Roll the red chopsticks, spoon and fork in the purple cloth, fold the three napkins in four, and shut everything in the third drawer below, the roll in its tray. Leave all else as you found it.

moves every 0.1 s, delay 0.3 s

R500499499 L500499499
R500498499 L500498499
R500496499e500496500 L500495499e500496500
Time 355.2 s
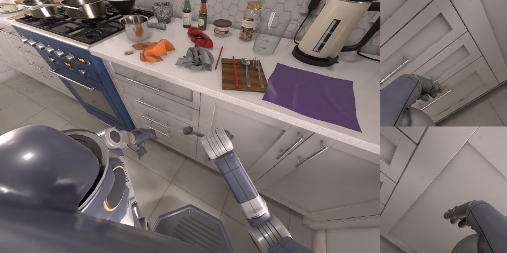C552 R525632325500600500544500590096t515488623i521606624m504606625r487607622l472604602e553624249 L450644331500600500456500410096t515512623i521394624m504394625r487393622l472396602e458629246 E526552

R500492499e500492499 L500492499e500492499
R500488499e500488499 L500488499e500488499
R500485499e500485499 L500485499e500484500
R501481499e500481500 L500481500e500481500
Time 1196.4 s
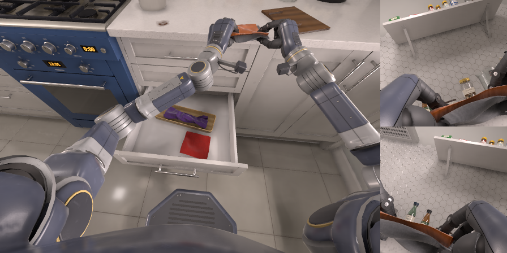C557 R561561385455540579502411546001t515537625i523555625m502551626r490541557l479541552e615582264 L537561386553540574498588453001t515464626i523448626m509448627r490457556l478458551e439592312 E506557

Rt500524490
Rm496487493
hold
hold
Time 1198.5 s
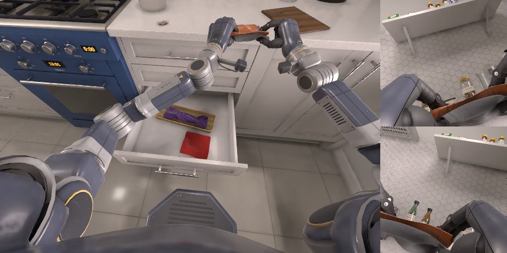C557 R562561384455543578503413549001t518537625i523556625m508551626r490543556l478542551e617578263 L537561386553543573498587451001t515464626i523449626m509448627r490457556l478458551e439591313 E506557

R498483492484501501500e505477506 L498484492484501501500e500470512
R498483492484501501500e506469506 L498483492483500501500e502470510
R498484492483500501500 L498483491483500501500e505470509
R498484491483500501500 L498485490483501501500
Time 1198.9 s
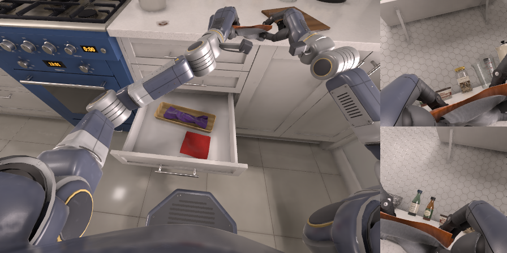C557 R561556382454556569505424565001t518537625i523555625m508551626r490543556l478542551e617576265 L537556384554556563496576435001t515464626i523449626m509448627r490457556l478458551e438581317 E506557

R497484490483500501500 L497486491483501501500
R497485490483500501500 L496485491483500501500
R496486490484500501500 L496486489484500501500
R495488489485500501500e495479509 L496489488485500501500
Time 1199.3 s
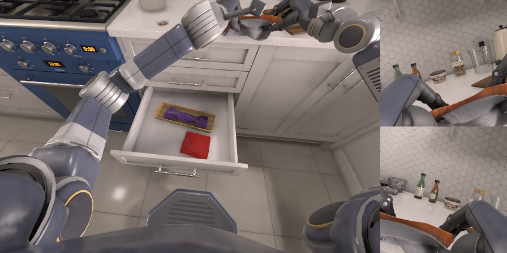C557 R560549377453572550506446584001t518537625i523555625m508551626r490543556l478542551e620559267 L536549379553573544494555416001t515464626i523449626m509448627r490457556l478458551e440567322 E506557

R493492488486500500500e495483509 L494492488486500501500e504483502
R491496486488500500500e496486506 L491496486488500501500
R489499485490500501500e498488502 L488499485490500500500
R488505484492500500500 L487505484491500500500
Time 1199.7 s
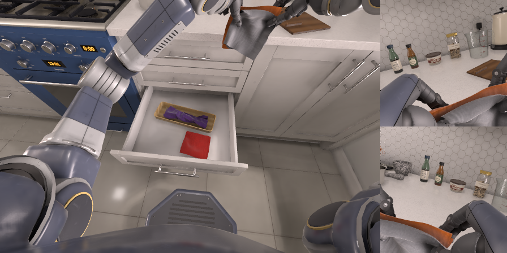C557 R559544373452580535507464593001t518537625i523555625m508551626r490543556l478542551e619550270 L535545374552581528494536407001t515464626i523449626m509448627r490457556l478458551e443560323 E506557

R487507484493500500500 L487506484492500501500
R486506484493500500500 L486507484493500501500
R487506485493500500500 L487506485494500500500
R488505486494499500500 L488505486494500500500
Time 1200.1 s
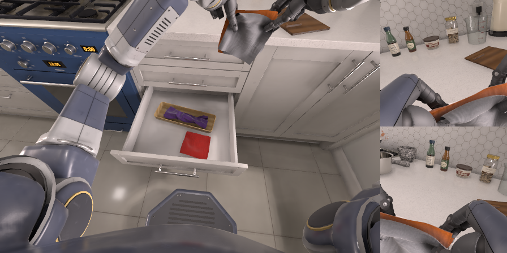C557 R555546366451584523507478597001t518537625i523555625m508551626r490543556l478542551e618546271 L530546368551584516494522403001t515464626i523449626m509448627r490457556l478458551e441558323 E506557

R491504489495499501500 L491504489495500501500
R494502492497500501500 L494503492497500501500
R496501495498500500500e499503503 L496501495498500500500
R498500497
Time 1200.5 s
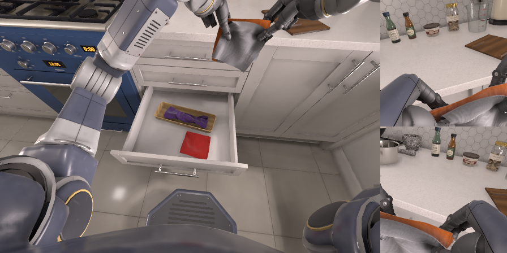C557 R550549360451586514507487599001t518537625i523555625m508551626r490543556l478542551e618544271 L525549361551586508494513401001t515464626i523449626m509448627r490457556l478458551e438560322 E506557

hold
hold
hold
hold
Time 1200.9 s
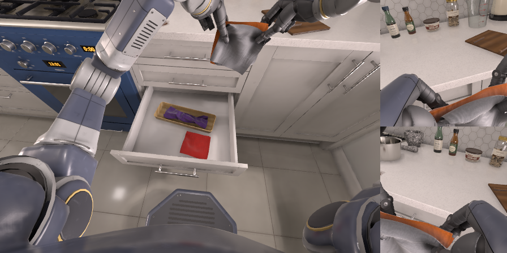C557 R548550358450586512507490599001t518537625i523555625m508551626r490543556l478542551e617544271 L524550360550586506494510401001t515464626i523449626m509448627r490457556l478458551e437560322 E506557

L499500499
hold
hold
hold
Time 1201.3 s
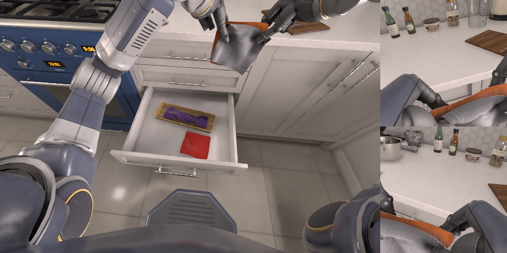C557 R548550358450586512507490599001t518537625i523555625m508551626r490543556l478542551e617544271 L524550360550586506494510401001t515464626i523449626m509448627r490457556l478458551e437560322 E506557

hold
hold
hold
hold
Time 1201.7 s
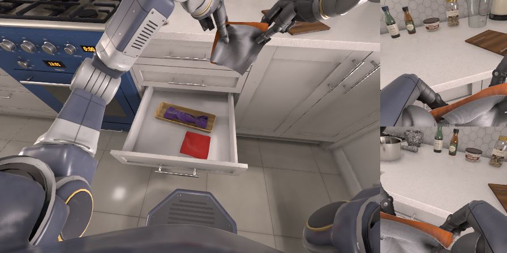C557 R548550358450586512507490599001t518537625i523555625m508551626r490543556l478542551e617544271 L524550360550586506494510401001t515464626i523449626m509448627r490457556l478458551e437560322 E506557

hold
hold
hold
hold
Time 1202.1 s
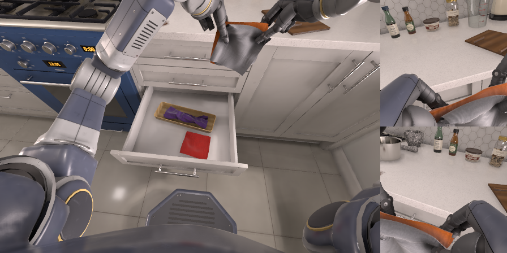C557 R548550358450586512507490599001t518537625i523555625m508551626r490543556l478542551e617544271 L524550360550586506494510401001t515464626i523449626m509448627r490457556l478458551e437560322 E506557

hold
hold
hold
R497500498 L497500498
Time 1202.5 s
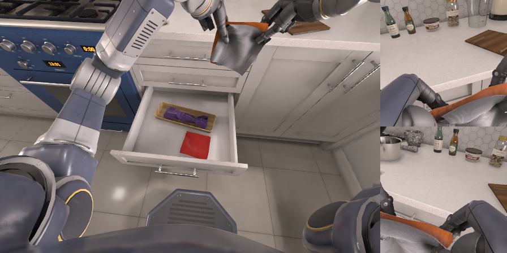C557 R548550358450586512507490599001t518537625i523555625m508551626r490543556l478542551e617544271 L524550360550586506494510401001t515464626i523449626m509448627r490457556l478458551e437560322 E506557

R495502498 L495502498
R492505497 L492505497
R489508496 L489507496
R486510494499500500500 L486510494499500500500
R483512493 L483513493
R480515493499500500500 L480515492e480515493
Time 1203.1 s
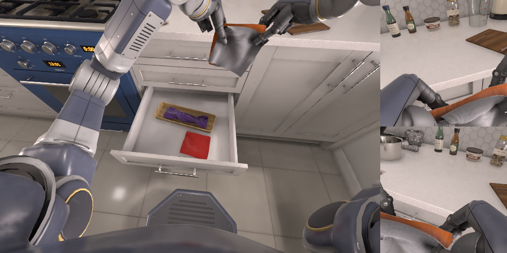C557 R547551358450586512507490599001t518537625i523555625m508551626r490543556l478542551e617545271 L522551359550586506494510401001t515464626i523449626m509448627r490457556l478458551e436562322 E506557

R477516492499500500500 L477517492499500500500e477517491
R477516491499500500500 L477517492
R477517491 L477517492499501500500
R477517492499500500500e495498508 L477517491498500500500
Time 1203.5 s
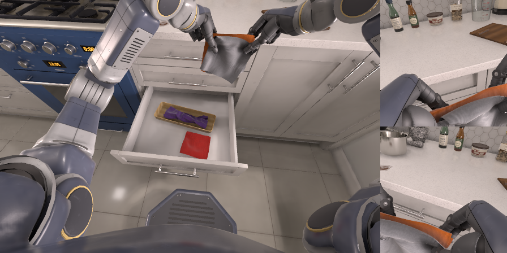C557 R540557355450586511507491599001t518537625i523555625m508551626r490543556l478542551e617546273 L515557357550586505494510401001t515464626i523449626m509448627r490457556l478458551e429568320 E506557

R477517492e494498509 L477517491
R478517491499500500500 L478517491
R478517491499500500500 L478518492499501501500
R478517491499500500500 L477518492
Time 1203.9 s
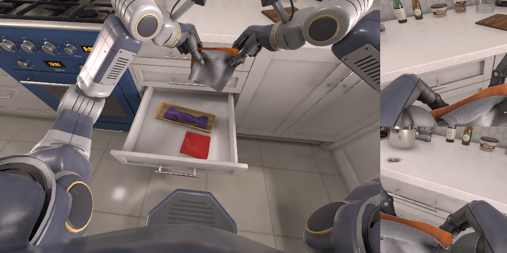C557 R530565352450586510507493600001t518537625i523555625m508551626r490543556l478542551e615546276 L506565353551586503494508401001t515464626i523449626m509448627r490457556l478458551e421576315 E506557

R477517491499500500500 L477517492499500500500
R477517492499500500500 L478517491499500500500e484517480
R478517492499500500500 L478518491498500500500e484516479
R479518491499500500500 L478518492
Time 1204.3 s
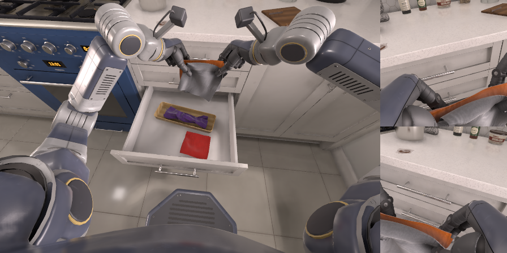C557 R519573348450586508507494600001t518537625i523555625m508551626r490543556l478542551e611547282 L495573350550586502493506400000t515464626i523449626m509448627r490457556l478458551e412587306 E506557

R480519492499500500500e487504514 L479518492
R480519492499500500500e487505514 L481519492
R480520491e486507514 L481520491499500501500
R482521491e486510513 L481521492
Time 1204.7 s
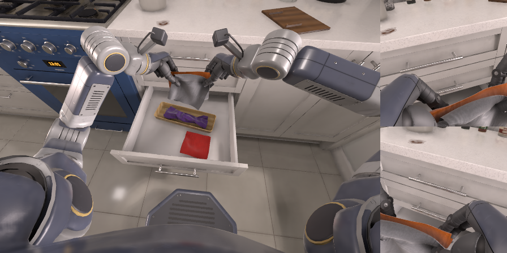C557 R511580345450586507507496600001t518537625i523555625m508551626r490543556l478542551e608549287 L486580347551586501493505400000t515464626i523449626m509448627r490457556l478458551e407593298 E506557

R483522492499500500500e488511512 L482522492499500500500
R483522492e487511512 L483522492
R483522492 L483522491
R483522491 L483522492499500501500
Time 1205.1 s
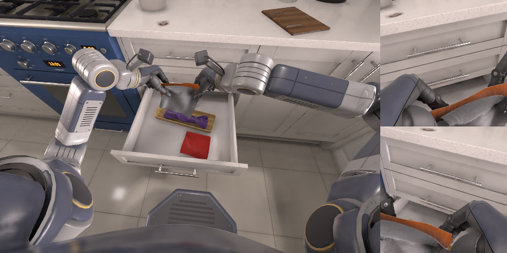C557 R502589342450587506507497600001t518537625i523555625m508551626r490543556l478542551e602552293 L478589344550587500493504400000t515464626i523449626m509448627r490457556l478458551e404602287 E506557

R484522491 L484522492
R484522492499500500500 L484523492
R484522492e483512509 L484523492499500500500
R483523492e485514508 L483522492
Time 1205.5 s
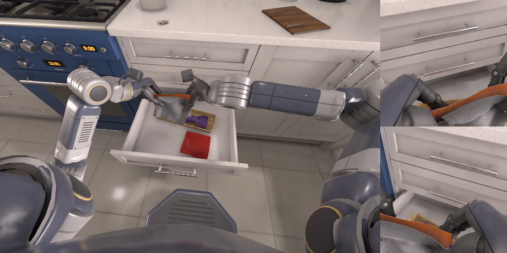C557 R494600338450587505506498600001t518537625i523555625m508551626r490543556l478542551e595559299 L469600340550587499494502400000t515464626i523449626m509448627r490457556l478458551e405613270 E506557

R483523492e484516507 L483522492
R484523492499500500500e484517506 L484523492
R485522491e485515505 L485523491499500500500
R487523491e487517503 L486523490
